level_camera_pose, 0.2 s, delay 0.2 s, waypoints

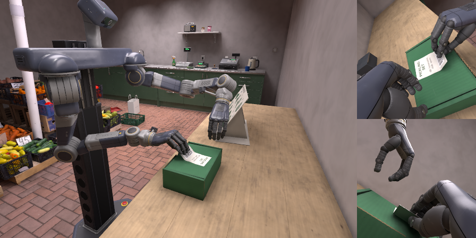R 33 394 709, 77 57 -29, 54 -82 -20, 0, tips 15 40 124, 21 52 126, 4 51 125, -12 47 122, -28 49 110. L 151 353 769, -5 100 -1, 35 3 94, 26, tips 15 -26 124, 21 -67 126, 4 -68 125, -13 -68 122, -28 -70 110. Base. Camera 503, 0 34 94, 100 -1 0
R508598427577557471554418480000t500500500i500500500m500500500r500500500l500500500 L538588442495600499535503594026t500500500i500500500m500500500r500500500l500500500 B500500500

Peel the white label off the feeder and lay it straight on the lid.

R510595426t501509497i499494498m500498499r500501500l500501500 L538588442494600499534503594026t500501500i500500501
